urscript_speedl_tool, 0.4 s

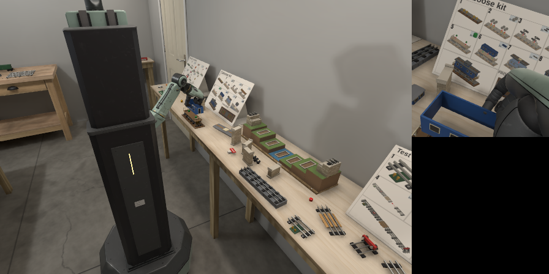R -88 580 1450, -15 94 31, 90 -1 45, 30, tips 20 22 135, 21 90 136, 8 54 76, -14 51 67. Base. Camera 692, -1 50 87, 100 1 0

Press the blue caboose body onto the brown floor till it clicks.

speedl(in_tool([-0.010, -0.030, 0.033, 0.00, 0.00, 0.00]), a=5)
rq_move(222)
set_thumb([0.000, 0.000, 0.000])
set_index([0.000, 0.000, 0.000])
set_middle([0.000, 0.000, 0.000])
set_ring([0.000, 0.000, 0.000])
set_base([0.000, 0.000, 0.000])
